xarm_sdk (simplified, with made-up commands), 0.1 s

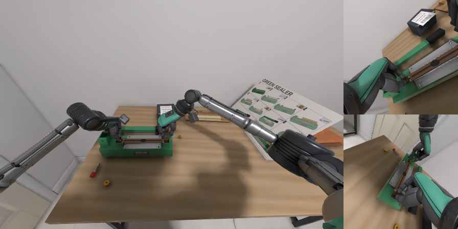R 511 -80 98, -1 -2 -100, 13 99 -2, 0, tips 14 36 124, 16 57 126, 6 43 74, -10 40 66, -21 39 60. L 548 137 97, -1 1 -100, -99 16 1, 0, tips 15 -38 124, 16 -56 126, 6 -44 74, -10 -40 66, -21 -39 60. Base. Head -12 29. Camera 151 -18 496, 78 -18 -60, -20 -98 3
right.set_servo_cartesian([510.9, -80.0, 98.4, -179.0, -0.6, 172.4])
right.set_gripper_position(0)
right.move_thumb(14.2, 36.1, 124.4)
right.move_index(15.9, 56.7, 125.7)
right.move_middle(6.4, 43.4, 74.4)
right.move_ring(-9.8, 40.2, 65.8)
right.move_little(-21.0, 38.9, 59.8)
left.set_servo_cartesian([548.4, 137.3, 97.4, 179.4, 0.7, -99.3])
left.set_gripper_position(0)
left.move_thumb(15.1, -37.6, 124.2)
left.move_index(16.0, -55.9, 125.5)
left.move_middle(6.4, -43.6, 74.4)
left.move_ring(-9.6, -39.9, 65.6)
left.move_little(-21.3, -39.4, 59.8)
base.move(0.0, 0.0, 0.0)
head.move(-11.7, 28.8)

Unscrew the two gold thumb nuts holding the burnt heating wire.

right.set_servo_cartesian([511.5, -79.1, 98.2, -179.6, -0.2, 145.0])
right.set_gripper_position(4)
right.move_thumb(14.7, 36.7, 124.3)
right.move_index(15.9, 54.1, 124.7)
right.move_middle(6.3, 43.3, 73.7)
right.move_ring(-9.8, 40.2, 65.5)
right.move_little(-20.7, 38.9, 59.9)
left.set_servo_cartesian([549.3, 136.6, 97.9, 179.9, -0.3, -126.7])
left.move_thumb(14.8, -37.6, 124.0)
left.move_index(15.9, -55.8, 125.5)
left.move_middle(6.4, -43.6, 73.7)
left.move_ring(-9.7, -40.0, 64.9)
left.move_little(-21.1, -39.4, 59.9)
